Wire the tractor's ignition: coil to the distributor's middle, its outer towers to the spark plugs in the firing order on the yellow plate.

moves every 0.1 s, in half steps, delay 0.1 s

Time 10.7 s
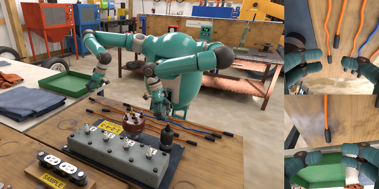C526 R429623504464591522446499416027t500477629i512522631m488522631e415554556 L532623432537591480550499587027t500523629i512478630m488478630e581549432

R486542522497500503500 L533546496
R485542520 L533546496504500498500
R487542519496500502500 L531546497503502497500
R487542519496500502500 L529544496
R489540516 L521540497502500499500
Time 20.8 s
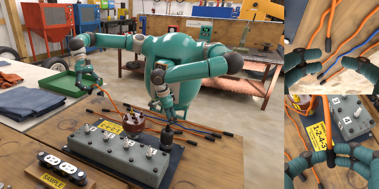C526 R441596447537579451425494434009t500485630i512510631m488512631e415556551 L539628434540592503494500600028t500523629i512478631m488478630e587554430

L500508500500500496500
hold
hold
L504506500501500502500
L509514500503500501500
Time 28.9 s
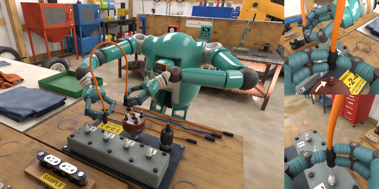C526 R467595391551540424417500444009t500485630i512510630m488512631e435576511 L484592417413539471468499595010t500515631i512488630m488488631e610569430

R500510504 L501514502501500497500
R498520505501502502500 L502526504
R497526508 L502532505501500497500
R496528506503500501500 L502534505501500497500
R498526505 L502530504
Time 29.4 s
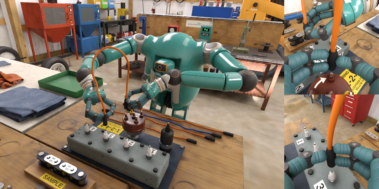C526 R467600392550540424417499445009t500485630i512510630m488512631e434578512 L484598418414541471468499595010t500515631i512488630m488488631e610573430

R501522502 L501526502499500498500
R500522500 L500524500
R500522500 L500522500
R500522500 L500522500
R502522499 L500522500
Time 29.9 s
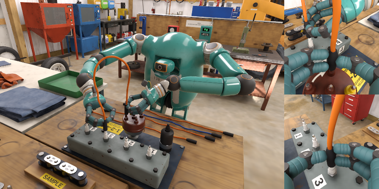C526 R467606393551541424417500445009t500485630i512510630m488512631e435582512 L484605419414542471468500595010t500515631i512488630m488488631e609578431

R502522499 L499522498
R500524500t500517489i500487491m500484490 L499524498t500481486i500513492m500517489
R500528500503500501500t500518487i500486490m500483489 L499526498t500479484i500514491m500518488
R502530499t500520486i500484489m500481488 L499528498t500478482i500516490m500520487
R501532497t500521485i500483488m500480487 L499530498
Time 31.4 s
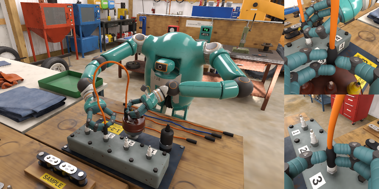C526 R467610392550540423416500445009t500485630i512510630m488512631e437585512 L484609419413541472470502595004t500514630i512486630m488499625e609580431

R500526500 L505520496e503510501
R500518500 L505514496
R500512500 L505508496
R502508499t500517488i500487492m500485491 L503504497t500484489i500514493m500504498
R502506499t500506497i500495498m500494498 Lt500494496i500505498m500501499
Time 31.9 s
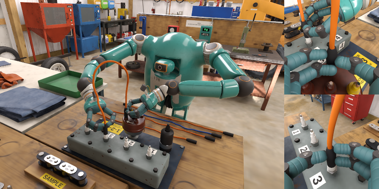C526 R467610393550541424417500445009t500485630i512510630m488512631e436584512 L484609419414543472470501595002t500513630i512486630m488501624e609579430

Rt500499500i500501500m500501500 Lt500501500i500499500m500498500
Rt500498500i500502500m500502500 Lt500502500i500498500m500497501
Rt500496500i500503500m500504500 L504506498t500504500i500497500m500496501
Rt500495500i500504500m500505500 Lt500504500i500496500m500495501
Rt500492500i500511500m500508500 Lt500509499i500491500m500481503
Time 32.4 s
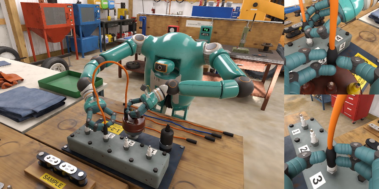C526 R467610392550541424417499445015t500482630i512513631m488515631e436584512 L484609419414542471468501595008t500517630i512484630m488499624e609580431

R500506500t500496500i500509500 Lt500506500i500494501m500477505
Ri500506500 Li500498501m500477505
Ri500501500 Lm500490503
Lm500500502
Lt500499500
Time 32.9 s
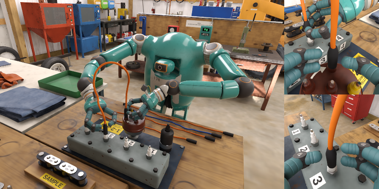C526 R467610392550541424417499445028t500477630i512522631m488522631e436584512 L484609418414542471468500595030t500523630i512478631m488474630e609580431

Lm500504500
R497504503 L503502501
R495500509 L508500503
R489490516 L516490506
R486480522 L525480511
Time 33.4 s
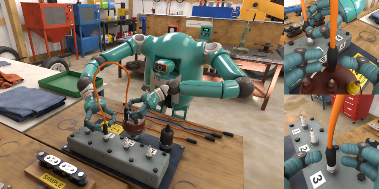C526 R466609394550541424417499445028t500477630i512521631m488522631e434583514 L486608419414542471468500595027t500523630i512479631m488478631e611579431

R479470531501498502500e471472528 L534468513501502497500
R475464542503498503500e466466537 L545462517500502496500
R467462554505496506500e461464546 L559462520498504490500
R462472563507494510500 L573468522497508484500
R461480570512492517500 L585476523498512477500
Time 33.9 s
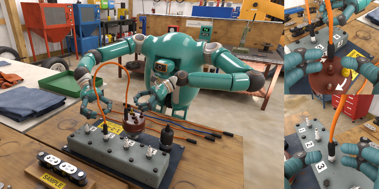C526 R459600405550545426418497443028t500477630i512521631m488522631e424574525 L498599423416546472470503595027t500523630i512479631m488478631e624566432

R468486576515490524500 L589484523498514470500
R477496576520486530500 L587496518496516462500
R485506575524484535500 L583506513498516457500
R491512572526482539500 L579514511499516454500
R497518571528482538500 L578520507498518452500
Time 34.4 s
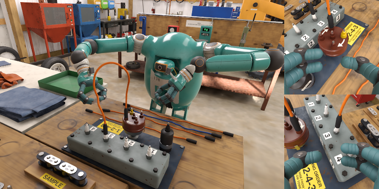C526 R452598425542569441427486433028t500477630i512521631m488522631e419561535 L522597429431570481485513598027t500523630i512479631m488478631e637546439

R503524571528482538500 L576526503498518451500e505468511
R508530571529480540500 L572532500498518451500e500476504
R511534569529480540500 L572536499498518451500e488486499
R513542569529482540500 L571542497498518451500e486494493
R517536567527482541500 L567540494496518451500
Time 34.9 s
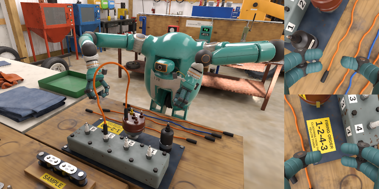C526 R453606445520592467447482417028t500477630i512521631m488522631e419552536 L543606429466593488509517598027t500523630i512479631m488478631e637540440

R519542566529482540500 L567544494496516451500
R519544562528482538500e515486469 L567546494497516453500
R521548561528480538500 L567550494497516453500
R523548560527480541500 L567552492496516451500
R522550558526482539500 L565554493497516453500
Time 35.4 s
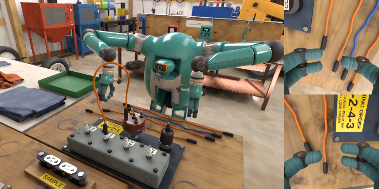C526 R457618463486599492469488406028t500477630i512521631m488522631e423550528 L563618428507599486531511594027t500523630i512479631m488478631e630542436

R518544551524484533500 L558548494496516458500
R515538544519486529500 L550540495497514464500
R512528532514490522500 L536528497499508474500
R509518520510494513500 L523518498499504483500
R504508509505498506500 L511508500
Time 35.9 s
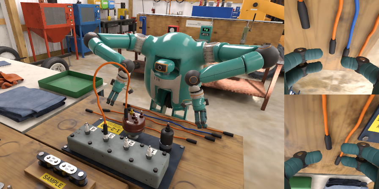C526 R461628475460591505483498401028t500477630i512521631m488522631e428553518 L577628426537591482544500590027t500523630i512479631m488478631e624547433

L503502501499502498500
L500500500
hold
hold
hold
R496508502 L502508499
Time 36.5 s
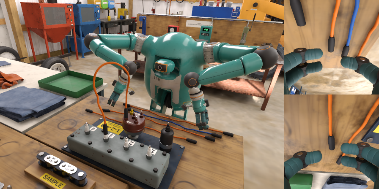C526 R461629476458591506483499401028t500477630i512521631m488522631e429553517 L578629426538590481545500589027t500523630i512479631m488478631e624547433

R490516502 L507516497498500501500
R483526506497500499500 L515528493496500502500
R476536506496500500500 L518538492497502503500
R473542508496498500500 L520544491497502503500e512514503
R475540507496498502500 L517544490495502504500
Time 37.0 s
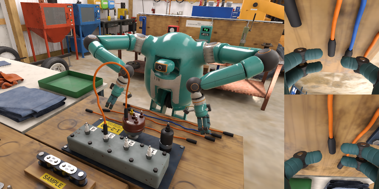C526 R455637477458591504484497401028t500477630i512521631m488522631e426557521 L582638424536591478546503589027t500523630i512479631m488478631e627550434

R481536506496500502500 L514538492
R490532502 L509532496498500501500
R496524500 L504524498
R498518501 L502518499
R500512500 L500514500
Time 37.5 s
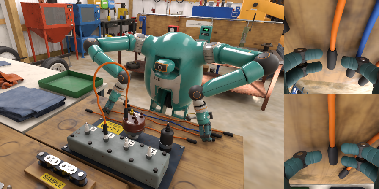C526 R453644478458591503484495401028t500477630i512521630m488522631e425561522 L583645423535591477546505589026t500522630i512479631m488478631e628554434

R500508500 L500510500
hold
R503506501i500501501 Li500499500
Ri500501502
Lt500501500
Rt500505499i500498502m500495499 Lt500496500i500503501m500504500
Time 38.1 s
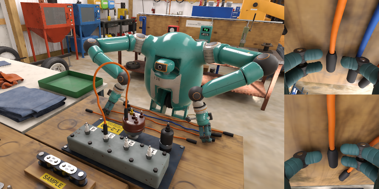C526 R453644478458591502483495402027t500477630i512521629m488522631e425562522 L583645423535591477546505589027t500522629i512479630m488478631e627554433

Rt500506500i500497502 Lt500495500i500504501m500505500
Ri500497502m500494500 Li500504501m500505500
Rt500503500i500497502m500495500 Lt500496500i500504501m500505500
Rt500503500i500497502m500495500 Li500504501m500505500
Ri500497502m500495500 Lt500497500i500504501m500505500
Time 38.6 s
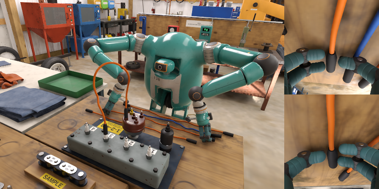C526 R453644477458591502484494402016t500483630i512518629m488515631e425562522 L583645423535591477546505589016t500518629i512483630m488485631e627554433

Rt500503500i500497502m500495500 Lt500497501i500504501m500505500
Rt500498500i500497502m500500499 Lt500497501i500504501m500500499
Ri500497501m500501499 Lt500502501i500504501
Ri500497501 Lt500497498i500502499m500505498
Ri500497502 Lt500488493i500509496m500512495
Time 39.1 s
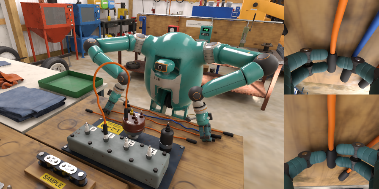C526 R453644477458591502484495402014t500482630i512514629m488513631e425562522 L583645423535591477546505589012t500516629i512487630m488487630e627554433

Ri500497502 Lt500481488i500514492m500517491
Ri500497502 Lt500480486i500516490m500519488
Rt500502499i500502502 Lt500479486m500520488
Rt500510495i500496499m500494497
Rt500518489i500490495m500487493
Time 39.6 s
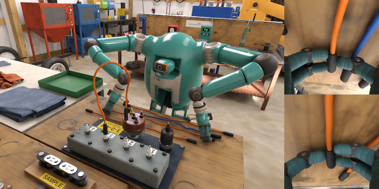C526 R453644478458591502484495401013t500483630i512511629m488514630e425562522 L583645423535591477546505589010t500515629i512488629m488487631e627554433

Rt500521486i500484492m500483490 Li500517490m500521488
R501498502t500519487i500485492 L502500499
R501492502t500520486i500484491m500481489 L502492499
R500478500t500521485 L500480500
R500464500t500519488i500486493m500483491 L500468500i500516490
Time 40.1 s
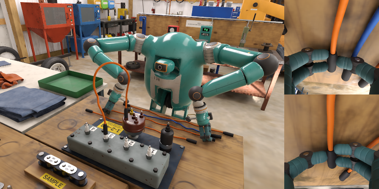C526 R453643478458591503484495401009t500486629i512511629m488513631e425560522 L584644423535591477546505589010t500515629i512489630m488488632e628553434

R500462500t500516490i500488494m500486492 L501462502t500482488i500513492m500518490
R500466500i500487494m500485492 L501464502t500484490i500512493m500517491
R500474500 L500472500
R500484500 L500484500
R500492500 L500492500
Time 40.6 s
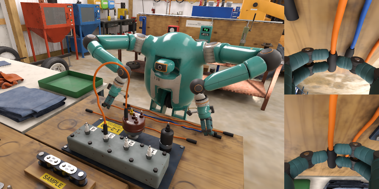C526 R453634478458591502484495401009t500486630i512511630m488513631e425556523 L584635423535591476546505589010t500515630i512489630m488488632e630549435

hold
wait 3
L500502500
R498504501 L500504500
hold
hold
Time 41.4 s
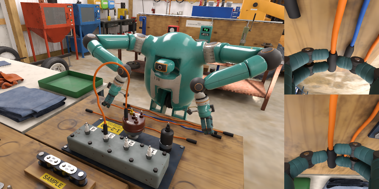C526 R453634478458591503484495401009t500486630i512511630m488513631e425556523 L583635423535591476546505589010t500515630i512489631m488488632e630549435

R500500500
hold
R500500500499500498500 L500500500
R501496497498500495500 L496496502502500505500
R501492497496502491500 L492490501505498511500
R501484497492506482500 L485482505506496519500
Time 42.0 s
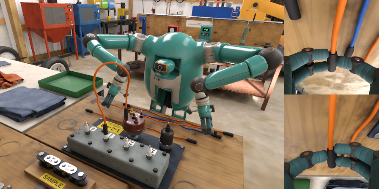C526 R453633477463593501482494402009t500486630i512511630m488513632e424555525 L582633423530593479545506589010t500515630i512489631m488488632e632548436

R500478496490508472500 L476474506509494529500
R500470491485508461500 L471464509513494538500
R500466489481510454500 L465458509516492545500
R500462489481512452500 L461456511518492549500
R500462489480514450500 L459456512518492549500
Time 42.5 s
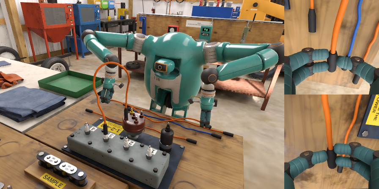C526 R454625475496599489471489405009t500486630i512511630m488513632e417551544 L573624426498600491536509593009t500515630i512489631m488488632e645544444

R501462488480514450500e487488574 L460456509516492550500
R500464489480512450500 L460456509517492552500e541486538
R501462488480512450500 L461456511518492551500
R499462487480512450500 L459454512517492552500
R501468488482512449500 L459462512518492551500
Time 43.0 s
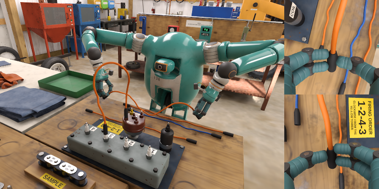C526 R455613471542585467453489412009t500486630i512511630m488513632e415550561 L560611430449586506524508597009t500515630i512489631m488488632e656541454

R501466488480514450500 L458460510518490549500
R501466487481514452500 L458460510516490550500
R499466483480516454500 L458460510515488548500
R494468472480524461500 L453464503512484541500t500482488i500513492m500517490
R492470462482532469500 L448466497508478533500
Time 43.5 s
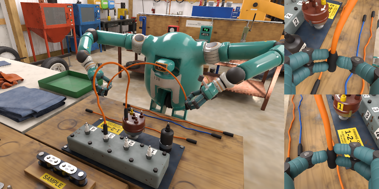C526 R455603465563554444435496424009t500486630i512511630m488513632e415555570 L547600432418556506509502600009t500515630i512489631m488488632e660543457

R484472450486538478500t500517489m500484491 L441470491505472526500t500483489i500512493m500516490
R481476443489540485500 L441474487502470519500
R486482454491532491500 L454482490501478513500
R491490471496518495500t500518488i500486492 L473488494501488506500
R494494481497510499500t500517488 L483494497500494504500
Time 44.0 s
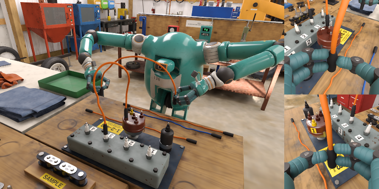C526 R451598453551543426418499443009t500486630i512511631m488513632e415556570 L536594429412546491490501599009t500515630i512489631m488488632e655540453

R496496482497510499500t500517489 L477496502502496504500
R494496481497510499500 L477500502503494501500
R494496481499510498500 L486494493498492501500e448424492
R494498481500510500500 L491494491498492501500e455434498
R495494480500510500500 L490496493500492500500
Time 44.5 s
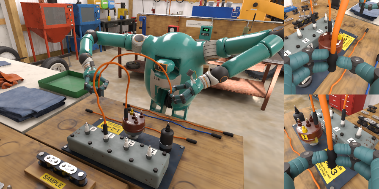C526 R449597448544542421413499451009t500486630i512511631m488513632e414555567 L531593428411544486484500599009t500515630i512489631m488488632e644526450

R495490478497512499500 L487494490498492501500
R488496464499516498500 L472498486500488500500e446466487
R482492440499522498500 L453494479501484502500e428464482
R479488424497526499500 L443492475498482501500e415466481
R482488412497524499500t500518488m500483490 L433494473498482501500e412476480
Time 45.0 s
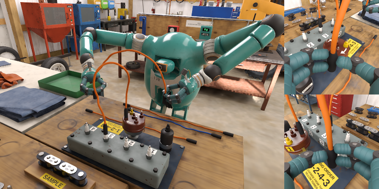C526 R445595432529540413405500468009t500486630i512511631m488513632e416547556 L520591423414543473471501596009t500515630i512489631m488488632e627516447

R485490404500524500500t500520485i500483490m500481488 L425496470500482500500e413492478
R490494399501522502500t500522483i500482488m500479486 L422498467500486500500t500482488i500513492m500517490e418504478
R494500404501518502500 L422504467502490499500t500480486i500515490m500519488e419506481
R501504419501512502500 L430504470501492502500
R505500434500508500500m500479487 L441500476t500482488i500513492m500517490
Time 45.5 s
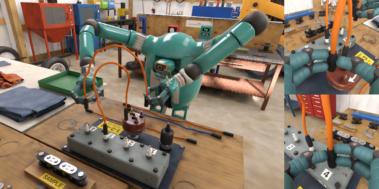C526 R444593409516540410402499482009t500486630i512511631m488513632e426535529 L501592414417543465461500592009t500515630i512489631m488488632e605516442

R506504456500504500500t500521484i500483489m500480487 L460502485500496500500
R506504473t500518487i500485491m500483489 L476500491t500483489
R503502488500502500500t500517489i500487493m500484491 L489500496
L497500499
L500500500
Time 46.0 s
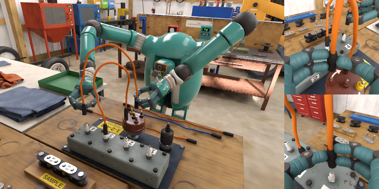C526 R445594402514540410401500485009t500486630i512511631m488513632e430536522 L495592412417543464460500592009t500515630i512489631m488488632e598516441

hold
R500500500
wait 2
R500506500 L501508502
R500512500 L501516502
R503520501 L502526504
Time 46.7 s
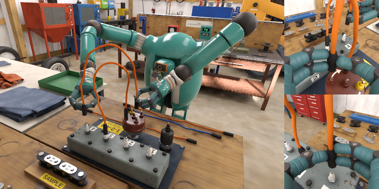C526 R445595402514540410401499485009t500486630i512511631m488513632e429537522 L495594412417543464460500592009t500515630i512489631m488488632e598517441

R503526501 L502532504
R503530501501500497500 L502536504
R500528500 L501532502
R500526500 L500526500
R502522499 L500524500
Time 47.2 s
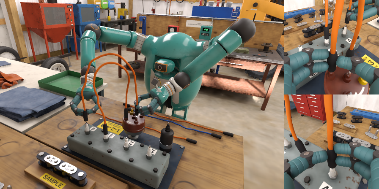C526 R446602402514540410401501485009t500486630i512511631m488513632e429542520 L495602413417543464460500592009t500515630i512489631m488488632e596523438

R501522502 L500522500501500502500
R501522502 L500520500
R500522500 L500520500
R501520497 L500518500
R500524500t500518488i500485492m500483490 L500522500t500481487i500514492m500518489
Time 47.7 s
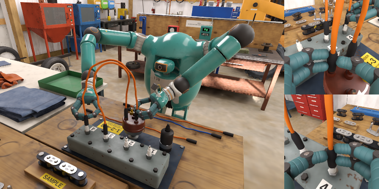C526 R446607402514540409401500485009t500486630i512511631m488513632e428546520 L495607413417542464460500592009t500515630i512489631m488488632e595527436

R500528500t500520486i500484490m500481489 L499524498t500479485i500515490m500520487
R499530498t500522484i500482489m500480487 L499526498t500478483i500517489m500521486
R499534498t500522483i500481488m500479486 L499528498
R500538500 L499530498
R500538500m500479487 L501528497t500478484
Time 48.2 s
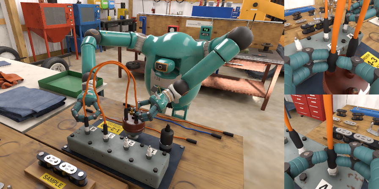C526 R446609402514539409401500485009t500486630i512511631m488513632e428549519 L495608413416541463460500592009t500515630i512489631m488487632e595530435

R500534500504498500500
L501530497
hold
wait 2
R500526500 L501524497
R500518500 L501516497
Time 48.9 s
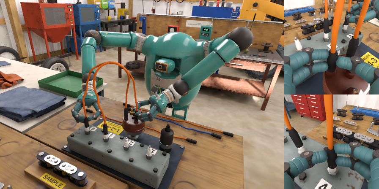C526 R446609402514539409401500485009t500486630i512511631m488513632e428549519 L495608413416541463460500592009t500515630i512489631m488487632e595530435

R499512498 L502510499
R499508498i500482489 L502506499t500483488i500513492m500517490
R500506500t500516488i500488492m500486490 Lt500494496i500505497m500506497
Rt500502497i500501498m500498496 Lt500501500i500499500m500499500
Rt500493499i500510500m500507499 Lt500502500i500498500m500498500
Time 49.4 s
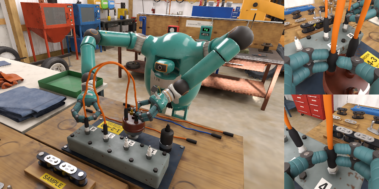C526 R446609402514540410401500484009t500486630i512511630m488513632e428548519 L495608413417542464460499592010t500515630i512489630m488488632e595529435

Rt500491500i500511500m500509499 Lt500503500i500497500m500496500
Rt500490501i500511501m500509500 L499506498t500504500i500496500m500495500
Rt500496500i500504500m500504500 Lt500509501i500490500m500491499
R500504500t500499500i500501500 Lt500506500i500492500m500493499
Rt500501500i500499500 Lt500502500i500495500m500496499
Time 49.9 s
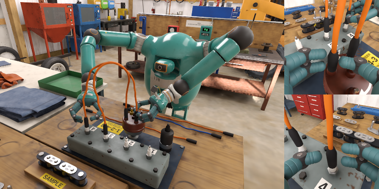C526 R446609402514540410401500484029t500476629i512523630m488522630e428547519 L495608413417542464460500592025t500523630i512481631m488481631e595529435

Li500499500
hold
R500504504 L503502503
R498498510 L509498505
R496486520 L519486509
R496476530 L527476512e536484506
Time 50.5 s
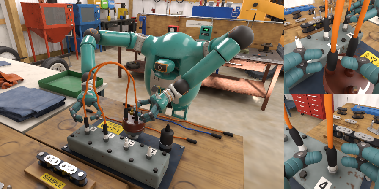C526 R445608404514540410401500484028t500477629i512522630m488522630e427545521 L496608413417542464460500592027t500523630i512478631m488478631e597527436

R495466542503500501500 L538466516499506498500e561482508
R492462552503498503500 L549462522499514494500e578478513
R492464565507496506500 L564464526498524490500
R492472576512492508500 L577470529496534486500
R497476582516490512500 L584476530495540480500
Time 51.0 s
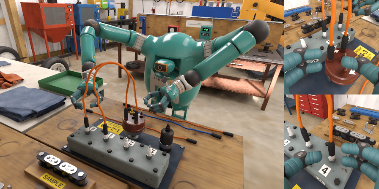C526 R443599418515544411402497482028t500477629i512522630m488522630e425531535 L510598419415546474472503596027t500523630i512478631m488478631e620522440

R505490583523488516500 L586488530493542475500
R517500578529484520500 L585498523491540469500
R525508570531482521500 L581506519488534464500e556496532
R526510554529484520500 L564510515490526467500e532490523
R525512541524486515500e522466501 L549512511492518473500e519494513
